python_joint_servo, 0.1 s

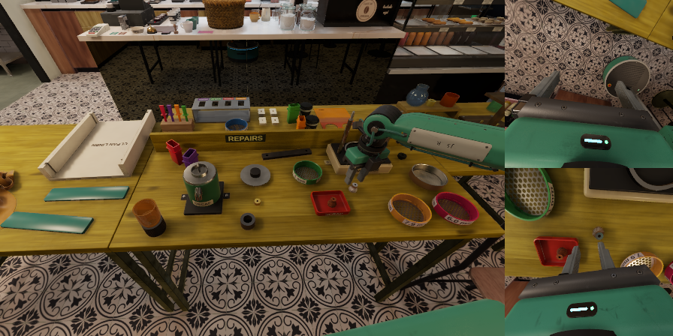R joints 90 69 -99 104 -92 81 -150, 544 -417 72, 0 1 -100, 10 -99 -1, 35. L joints -53 83 79 112 96 -115 17, 379 570 274, 0 0 -100, 0 -100 0, 110. Torso joints 584. Base. Head -10 44. Camera 134 -14 579, 71 -12 -70, -17 -99 0
right.servo_j([1.572, 1.200, -1.735, 1.819, -1.604, 1.407, -2.624])
right.gripper.move(0.035)
left.servo_j([-0.930, 1.456, 1.378, 1.955, 1.680, -2.007, 0.301])
left.gripper.move(0.110)
torso.move(0.584)
base.move(0.000, 0.000, 0.000)
head.move(-0.173, 0.768)

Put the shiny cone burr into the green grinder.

right.servo_j([1.554, 1.203, -1.733, 1.760, -1.603, 1.392, -2.625])
head.move(-0.171, 0.768)
